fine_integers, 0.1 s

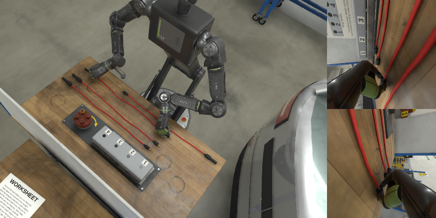R 357 -348 14, 0 -71 -71, 100 0 0, 2, tips 15 35 123, 17 59 124, 7 45 63, -10 42 57, -22 41 51. L 366 264 15, 1 71 -70, -100 2 0, 0, tips 15 -36 123, 16 -59 124, 7 -44 63, -10 -41 57, -22 -41 51. Base. Camera 962 505 1369, -45 -23 -86, -63 77 12
35718,-34775,1434,17647,17577,-7252,246,1509,3466,12275,1662,5943,12416,653,4479,6309,-1026,4152,5663,-2175,4117,5102,36566,26446,1474,-17381,17664,7288,4,1539,-3645,12274,1591,-5853,12389,695,-4446,6304,-1017,-4149,5661,-2178,-4124,5128,0,0,0

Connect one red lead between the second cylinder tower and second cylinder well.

35779,-34790,1722,17793,17565,-7216,0,1935,6001,11103,2059,3406,11215,652,4481,6298,-1053,4154,5671,-2158,4180,5031,36536,26425,1780,-17536,17619,7188,0,1907,-6226,11094,2150,-3284,11096,693,-4464,6280,-1017,-4349,5561,-2147,-4141,5103,-10,16,2
